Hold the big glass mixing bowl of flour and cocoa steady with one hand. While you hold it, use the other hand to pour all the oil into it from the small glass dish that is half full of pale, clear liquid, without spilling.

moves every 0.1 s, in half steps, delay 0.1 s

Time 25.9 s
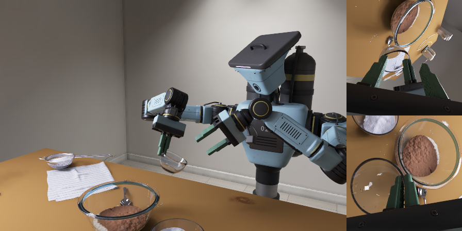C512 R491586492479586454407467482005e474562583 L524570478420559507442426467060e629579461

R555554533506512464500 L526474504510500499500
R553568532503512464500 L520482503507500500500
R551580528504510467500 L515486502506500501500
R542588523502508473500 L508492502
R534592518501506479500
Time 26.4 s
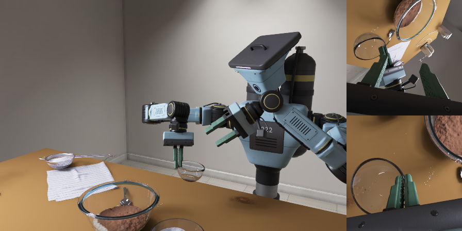C512 R506603501503591459400500493005e473568590 L530564479420558512442429460060e632578459

R521584512501502487500
R510568506
R505552503
R502540504
R501530503
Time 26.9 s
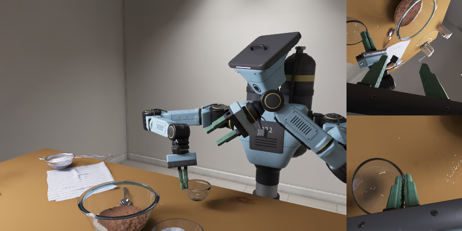C512 R511624504511591460401510495005e473576594 L530564479420558512442429460060e633578459

R500520500
R500514500
R500510500
R500506500
R500506500
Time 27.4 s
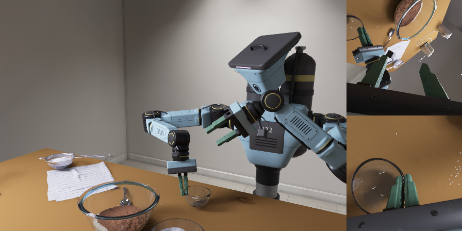C512 R511630504511591460401510495005e474578595 L530564479420558512442429460060e633578459

hold
hold
hold
hold
R500500500500502500530
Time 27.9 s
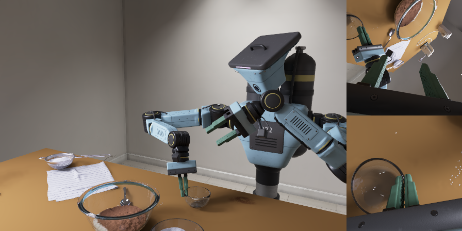C512 R511630504511591460401510495005e474578595 L530564479420558512442429460060e633578459

hold
hold
hold
hold
hold
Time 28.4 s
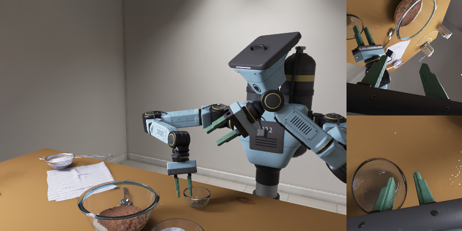C512 R511630504511591460401510496035e474578595 L530564479420558512442429460060e633578459

R502496501
R501490503
R499476506
R497460510e499478509
R497442512
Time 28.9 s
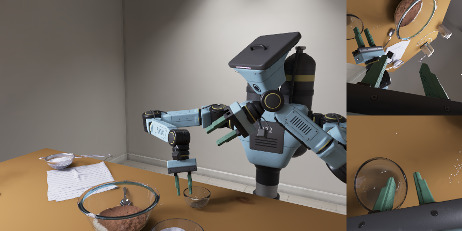C512 R511628505511591460401510496035e474577595 L530564479420558512442429460060e633578459

R497428517
R495418520
R494414522
R496424518
R497438517
